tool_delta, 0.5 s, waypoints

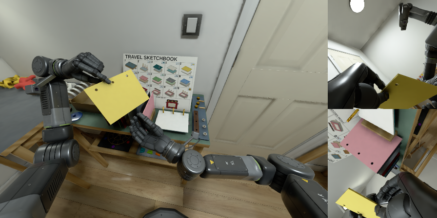R -87 283 262, -57 -70 42, -56 71 42, 13, tips 15 33 124, 21 60 126, 4 60 125, -12 61 122, -28 63 109. L -185 173 316, 85 52 -8, -48 83 30, 0, tips 15 -42 124, 18 -54 126, 6 -45 63, -10 -43 56, -22 -42 51. Base. Head 4 33. Camera 1259, -1 68 73, 100 1 0

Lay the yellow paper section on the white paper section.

R493507538509503491501t500500500i500500500m500500500r500500500l500500500 L500502501500500500500t504484494i501516493m500500500r500501500l501500500 B500500500
